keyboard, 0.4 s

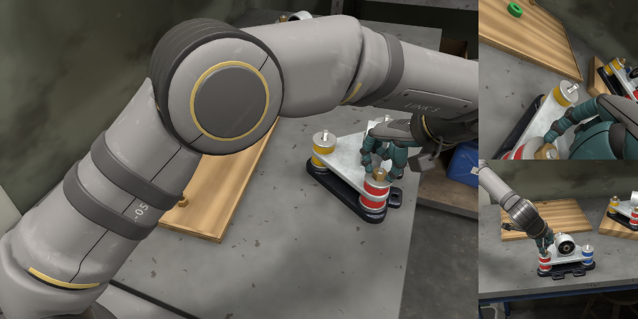R 199 422 424, 0 100 0, -47 0 88, 10, tips 6 24 105, 21 55 105, 5 38 59. Base. Camera 516, -4 67 74, 100 6 0

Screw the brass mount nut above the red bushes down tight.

> x7 thumb -4 6 0 index 4 -6 0
